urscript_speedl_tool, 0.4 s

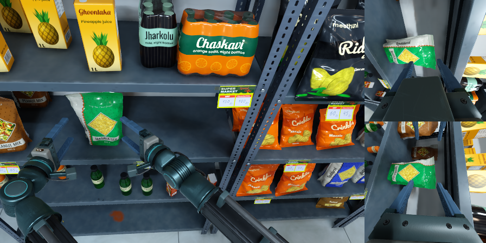R -130 603 501, -69 19 70, -2 -97 25, 63. L -300 604 486, 10 19 98, -3 -98 20, 64. Camera 1781, 6 74 67, 100 -8 0

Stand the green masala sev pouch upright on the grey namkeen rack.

halt
